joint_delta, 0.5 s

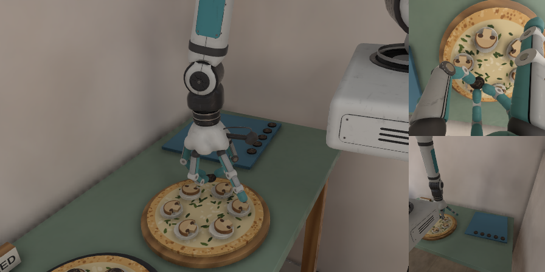R joints -11 40 129 -1 11 -33, 428 72 88, 0 0 -100, 71 70 0, 21, tips 0 -19 132, 110 -36 132, 11 15 132, -11 15 132, -110 -36 132. Torso joints 859. Base. Camera 107 694 574, 41 -78 -47, -89 -44 -5

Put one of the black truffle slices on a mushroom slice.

R355555429521513605498t500501500i500500500m500500500r500500500l500500500 B500500500
